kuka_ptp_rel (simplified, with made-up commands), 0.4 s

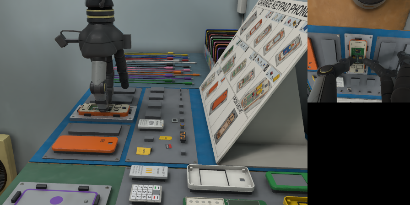R joints 21 51 18 105 -32 29 -72, 701 -87 37, 1 -2 -100, -1 100 -2, 24, tips 0 -26 175, 30 112 166, 0 22 177, -30 113 167. Torso joints 574. Camera 866 -776 293, -7 93 -35, 100 7 0

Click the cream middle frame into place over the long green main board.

PTP_REL {A1 -0.20, A2 0.73, A3 -0.29, A4 -0.35, A5 -0.21, A6 -0.36, A7 0.13}
GRIP(9.6)
